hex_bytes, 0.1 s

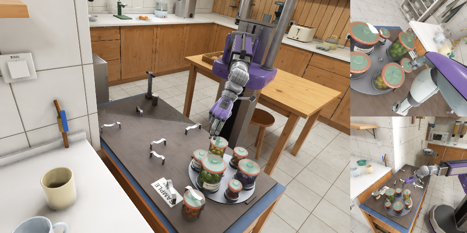R 237 521 737, -8 100 4, -49 0 -87, 93, tips 15 -9 122, 24 101 120, 6 102 123, -9 30 73, -18 32 63. Base. Camera 674, 6 54 84, 99 -11 0

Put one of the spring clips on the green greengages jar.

74877F84680F734883000800800800800800800800800800800800800800800800800800800
